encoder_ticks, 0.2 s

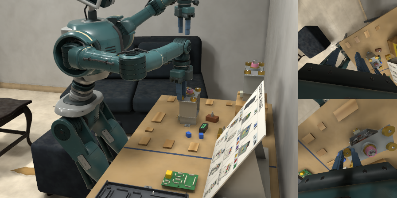R joints 92 29 -89 102 -89 91 91, 439 -80 142, 1 0 -100, 31 95 0, 23. L joints 128 60 -96 106 -64 111 -86, 378 290 340, -1 1 -100, 70 -71 -1, 49. Torso joints 378. Base. Camera 686 -1379 649, -27 89 -37, 96 28 -3
3091,2376,1034,3208,1039,3086,3084,23,3501,2735,958,3258,1323,3310,1072,49,378,0,0,2048

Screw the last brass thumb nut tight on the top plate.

3090,2377,1030,3207,1040,3080,3429,12,3498,2738,956,3263,1321,3306,1072,49,381,0,0,2048
